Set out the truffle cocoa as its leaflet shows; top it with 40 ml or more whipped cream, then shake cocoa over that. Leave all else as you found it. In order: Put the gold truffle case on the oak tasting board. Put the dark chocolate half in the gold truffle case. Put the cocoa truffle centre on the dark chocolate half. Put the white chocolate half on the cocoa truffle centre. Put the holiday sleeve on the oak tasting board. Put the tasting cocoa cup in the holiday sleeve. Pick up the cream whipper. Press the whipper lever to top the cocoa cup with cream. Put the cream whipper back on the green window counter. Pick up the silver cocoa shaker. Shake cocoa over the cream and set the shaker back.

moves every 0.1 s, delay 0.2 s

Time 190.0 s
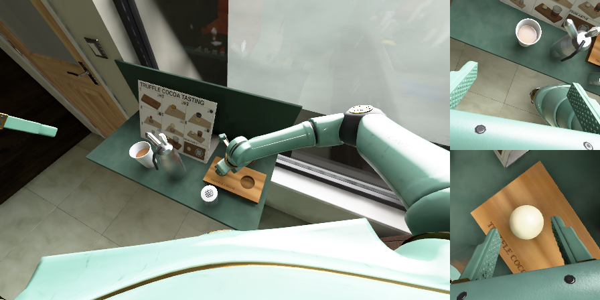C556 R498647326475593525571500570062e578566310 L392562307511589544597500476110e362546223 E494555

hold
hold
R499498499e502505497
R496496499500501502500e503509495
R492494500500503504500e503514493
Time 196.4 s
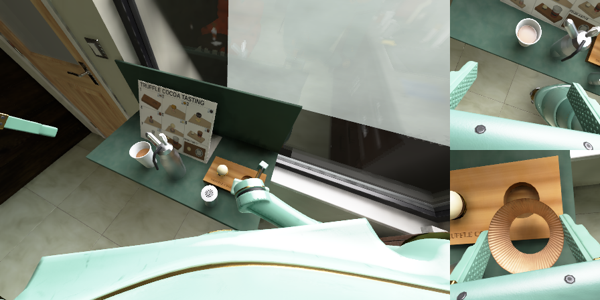C556 R522643302512589544596500473081e578614248 L392562307511589544597500476110e362546223 E494555

R503500515
R507501529
R509505535
R507509531
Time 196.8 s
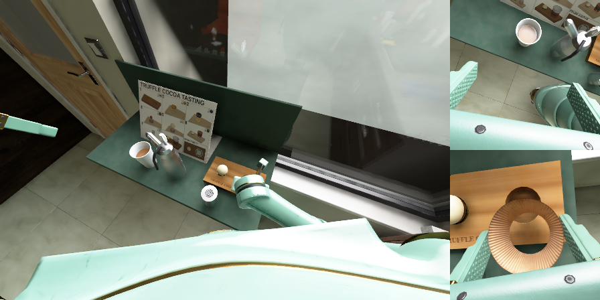C556 R523643306512589544596500474081e578614249 L392562307511589544597500476110e362546223 E494555

R504511518
R501511505
R501507500
hold
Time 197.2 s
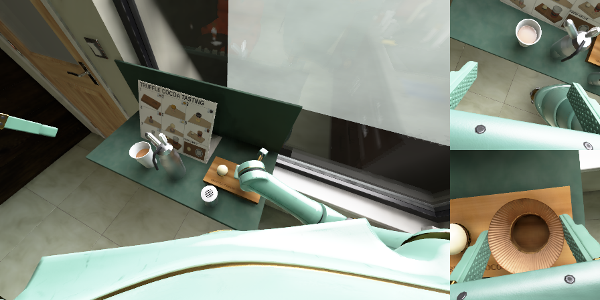C556 R525647316512589544596500473081e580611258 L392562307511589544597500476110e362546223 E494555

hold
hold
R500501499500500500515
hold
hold
